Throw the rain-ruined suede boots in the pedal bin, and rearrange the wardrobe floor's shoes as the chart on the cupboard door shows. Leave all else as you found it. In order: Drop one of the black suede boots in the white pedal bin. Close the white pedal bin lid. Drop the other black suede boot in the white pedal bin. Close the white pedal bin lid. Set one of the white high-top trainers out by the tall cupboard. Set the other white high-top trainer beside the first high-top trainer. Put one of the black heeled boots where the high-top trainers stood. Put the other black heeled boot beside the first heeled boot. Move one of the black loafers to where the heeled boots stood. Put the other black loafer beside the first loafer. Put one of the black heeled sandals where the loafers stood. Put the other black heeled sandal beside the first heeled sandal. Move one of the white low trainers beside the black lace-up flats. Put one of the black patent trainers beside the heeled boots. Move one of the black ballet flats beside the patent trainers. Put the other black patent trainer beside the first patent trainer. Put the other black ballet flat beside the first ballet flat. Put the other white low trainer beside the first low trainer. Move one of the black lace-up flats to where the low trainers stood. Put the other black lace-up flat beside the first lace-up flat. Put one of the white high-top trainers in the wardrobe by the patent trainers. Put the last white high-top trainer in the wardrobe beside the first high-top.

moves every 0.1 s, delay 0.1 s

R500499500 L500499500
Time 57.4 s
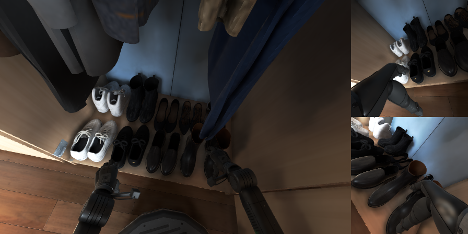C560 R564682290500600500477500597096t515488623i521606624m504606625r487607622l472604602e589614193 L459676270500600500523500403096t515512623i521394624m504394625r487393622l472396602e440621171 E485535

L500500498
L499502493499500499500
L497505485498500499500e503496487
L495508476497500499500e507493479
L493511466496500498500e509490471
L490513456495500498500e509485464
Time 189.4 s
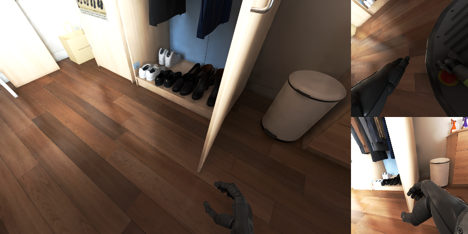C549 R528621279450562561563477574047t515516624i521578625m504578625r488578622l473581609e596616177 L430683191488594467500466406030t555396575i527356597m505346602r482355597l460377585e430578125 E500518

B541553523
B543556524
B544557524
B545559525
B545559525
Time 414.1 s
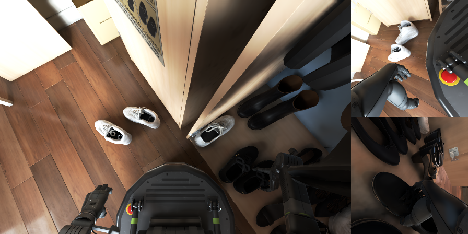C577 R610707221460592499555523420067t513505626i520588625m504585625r488582621l473586609e584611185 L429674199488594467499467406063t515492624i521414625m504414625r487414622l473412610e428569134 E500546

R500500499
R501496498499502501500
R502491498t504531499r500498500
R503483500
R503477502t501531498i499473497m500486497r500499500e507494490
R504473502r500502500
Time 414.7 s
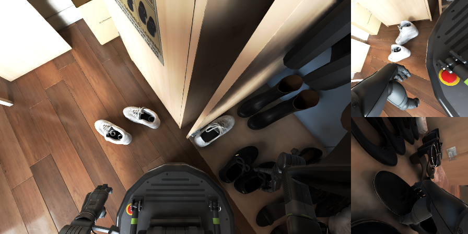C577 R610704220460592499554523419066t516507626i521590626m504586626r488583621l473586609e584610183 L429674199488594467499467406063t515492624i521414625m504414625r487414622l473412610e428568134 E500546

R503472502
R503474502t499529498i500474498m501488498r500498500
R503479502t498529498r500495500
R502487501
Rt499530498i500472497m500486497r500502500
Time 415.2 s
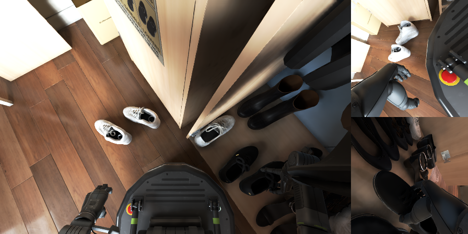C577 R612691221460592499554522419065t515508626i521590626m504586626r488583622l473586609e587607178 L429674199488594467499467406063t515492624i521414625m504414625r487414622l473412610e428568134 E500546

hold
hold
Rt499529498i499474498m500487498r500495500
hold
R501498502501497502500i499472497m500486498r500498500
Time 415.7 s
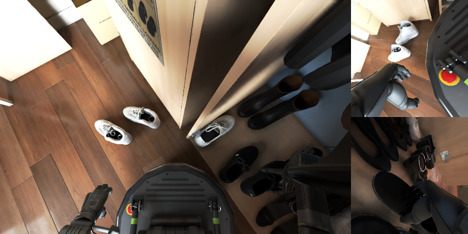C577 R612690222460591499554523419065t514508626i522590626m504586626r487583622l473586609e588607178 L429674199488594467499467406063t515492624i521414625m504414625r487414622l473412610e428568134 E500546

R501497503502494504500r500502500
R502497504503490505500
R502497505504488506500r500499500
R503496506505486507500i499474498m500487498r500494499
R503495507506485508500
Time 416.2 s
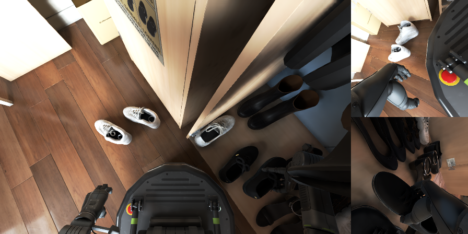C577 R612689224452588496563531429065t513508626i522590626m504587626r487584622l473586609e590605177 L429674199488594467499467406063t515492624i521414625m504414625r487414622l473412610e428568134 E500546

R503495508506484508500i499472497m500486497r500499500
R504494508506484507500r500502500
R504494507506484507500
R504494507506484506500r500498500
R504494507506483506500t500528498i499473497m500487498r501494500
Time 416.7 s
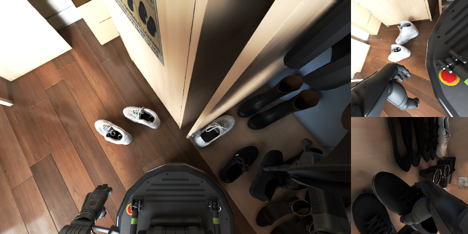C577 R614687227443581490575548455065t513508626i521590626m504587626r487584621l473586609e596602177 L429674199488594467499467406063t515492624i521414625m504414625r487414622l473412610e428568134 E500546

R504493507506483506500
R504493507506484505500t500529498i499472497m500486498r501500500e513491500
R505493507506484505500r500502500
R505493507506483504500
R505493507506483504500t501529498r500497500
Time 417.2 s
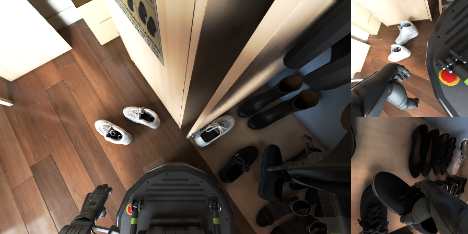C577 R616684231439577480579559485065t513508626i521590626m504587626r488584622l473586609e602598176 L429674199488594467499467406063t515492624i521414625m504414625r487414622l473412610e428568134 E500546

R504492507506483504500t501528498i499473497m500487498r500494500
R505492506506483503500t501529498i499472497m500486497r500497500
R505492506506483503500t501529498m500485497r500499500
R506492507505483503500r500501500
R506492507506482502500
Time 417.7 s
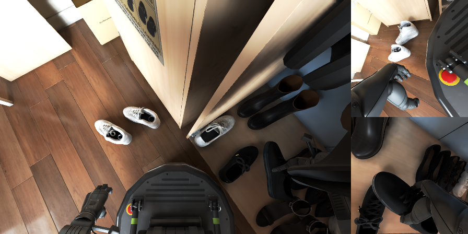C577 R619681234442576470575564517065t513508626i521590626m504586626r487583622l473586609e607593176 L429674199488594467499467406063t515492624i521414625m504414625r487414622l473412610e428568134 E500546

R506492507506482502500r500498500
R505492507506483501500
R506492507506483501500
R506492507506483501500
R507491508506483500500
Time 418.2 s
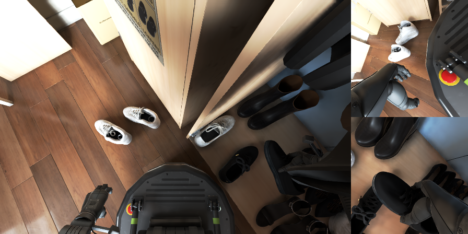C577 R622678237452578460562562547065t513508626i521590626m504586626r487583622l473586609e611589177 L429674199488594467499467406063t515492624i521414625m504414625r487414622l473412610e428568134 E500546

R506491508506483500500
R507491508506482500500
R507491508506482499500
R507491508506483498500
R507491508506483498500
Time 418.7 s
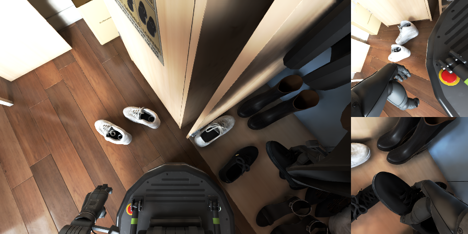C577 R626674241466583456543555571065t513508626i521590626m504586626r487583622l473586609e616585178 L429674199488594467499467406063t515492624i521414625m504414625r487414622l473412610e428568134 E500546

R507491508506483498500
R508491509506483498500
R508491509506483498500
R508490509506483497500
R507490509506483496500
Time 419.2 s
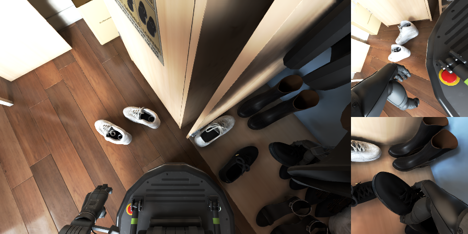C577 R631671246484589457520545587065t513508626i521590626m504586626r487583622l473586609e619580178 L429674199488594467499467406063t515492624i521414625m504414625r487414622l473412610e428568134 E500546

R507490510506483496500
R508490510506483496500
R508490510506483495500
R508489511506483495500t502529498i500471497m501486498r500499500
R507489511506483495500
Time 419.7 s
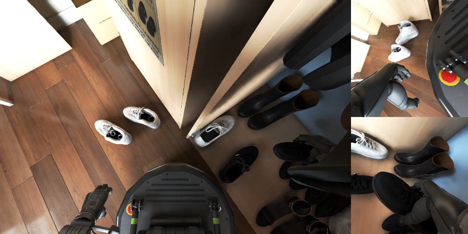C577 R636667251504594466494535594065t513508626i521590626m504586626r487583622l473586609e622576179 L429674199488594467499467406063t515492624i521414625m504414625r487414622l473412610e428568134 E500546

R508489511506483494500
R508489511506483494500
R507488512506484494500
R507487513506484493500
R507488513506484492500
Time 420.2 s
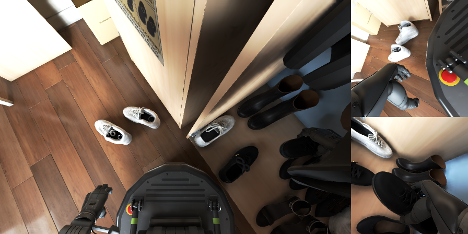C577 R642661259524595482466526590065t514508626i522589626m505586626r487583622l473586609e626571181 L429674199488594467499467406063t515492624i521414625m504414625r487414622l473412610e428568134 E500546

R507489512506484492500
R507492512506485493500
R507500511505487494500
R506510510504489495500
R504523508503492496500
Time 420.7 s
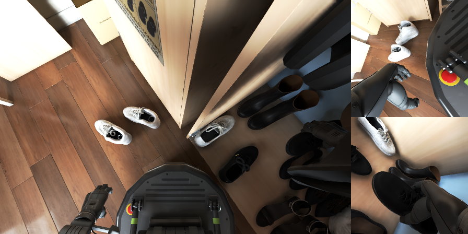C577 R646660265537593498447523582065t514508626i522589626m505586626r487583622l473586609e627570182 L429674199488594467499467406063t515492624i521414625m504414625r487414622l473412610e428568134 E500546

R503533507502495498500
R502543505501497499500
R502547505501498499500
R501549504500498499500
R502547504500498500500
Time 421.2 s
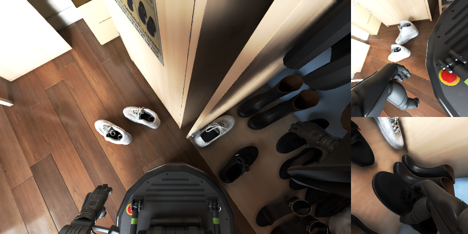C577 R648682269540592503442523578065t514508626i522589626m505586626r487583622l473586609e621584191 L429674198488594467499467406063t515492624i521414625m504414625r487414622l473412610e428568134 E500546

R501542503t501530498i499472497r501500500
R501537502
R502530501500499499500
R502524500
R501516500
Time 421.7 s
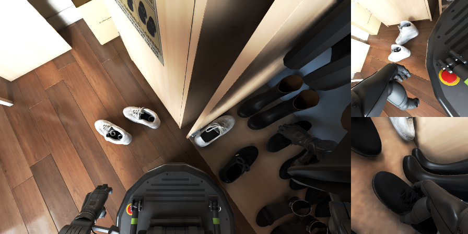C577 R649703270539592504440523577065t514508626i522589626m505586626r488584622l473586609e609600208 L429674198488594467499467406063t515492624i521414625m504414625r487414622l473412610e428568134 E500546

R500511500t500523499i499479499m500490499r500499500
Rt500508500i500493500m500497499
R500504499t500500501i500501500m500501500r500501500l500501500
Rt500500501i500501500m500502500r500502500l500502500
Rt500501501i500502501m500502501r500503500l500501500
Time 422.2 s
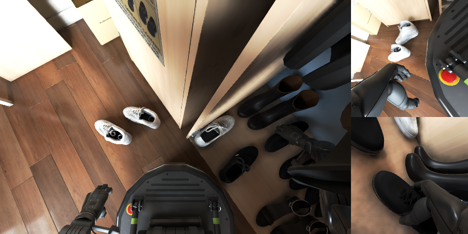C577 R649707271540592505440522577072t513503626i522591626m505588626r488584622l473587609e606603216 L429675199488594467499467406063t515492624i521414625m504414625r487414622l473412610e428569134 E500546

Rt501503500i500501500m500502500r500503500
Rt502498500i500506500m500506500r500507500l500506498
Rt502492499i500507500m500513499r500512500l500511496
Rt503489498i500507500m500513499r500512500l499512496
Rt503489497i500502499m500506499r500509500
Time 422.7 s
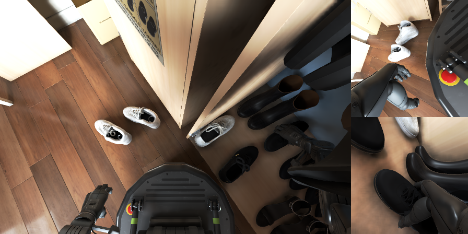C577 R649707271540592504440523577093t514494625i522603625m504601626r488597622l473598606e606603217 L429674198488594467499467406063t515492624i521414625m504414625r487414622l473412610e428568134 E500546

R500498498t502497499i499500500r499502500l500501500
R499492498t500511503i499497501m500496501r499497500l500497502
R499484498t500521504i500493502m500494501
R498474498t500523503i500490502m500494500
R496467497t501515502i500489502
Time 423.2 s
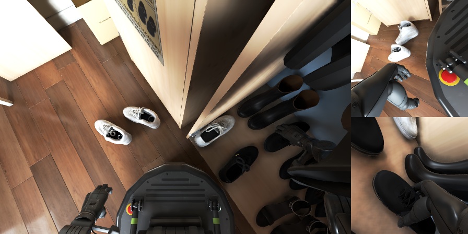C577 R649703270540592504440523577082t515502626i521599626m504598626r487597622l472596607e607602211 L429674198488594467499467406063t515492624i521414625m504414625r487414622l473412610e428568134 E500546

R496462497t499505500i500490501m500498500r500498500l500501500
R496460498t498497499i500498500r500497500l500499500
R497464500t498481497i500510498m499505500r500505500l500505498
R497472499t500483497e516478486
R498484499e510486493
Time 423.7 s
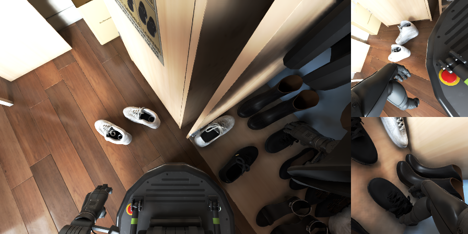C577 R647685269540591504440523577082t515500626i521596627m504598626r487598622l473598606e618590195 L429674199488594467499467406063t515492624i521414625m504414625r487414622l473412610e428568134 E500546

hold
hold
hold
R500498501 B499499500
B492494499
B481486498
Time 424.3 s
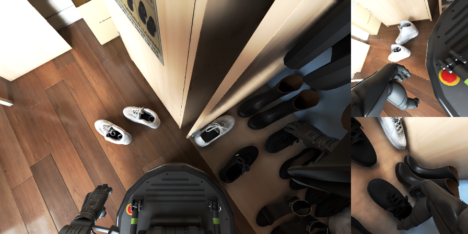C577 R647682269540592504440523577092t515493624i521600626m504600625r487601622l472600605e620586193 L429674198488594467499467406063t515492624i521414625m504414625r487414622l473412610e428568134 E500546

B472479498
B473479498
B482486499
hold
hold
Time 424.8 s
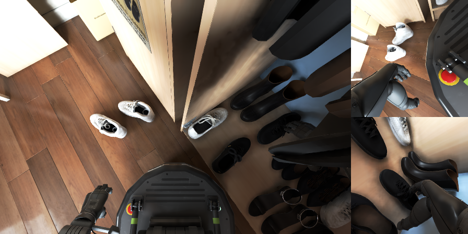C577 R646683270540592504440522577092t515493624i521600626m504600625r487601622l472600605e619587194 L428674199488594467500467406063t515492624i521414625m504414625r487414622l473412610e427569135 E500546

hold
hold
hold
hold
hold
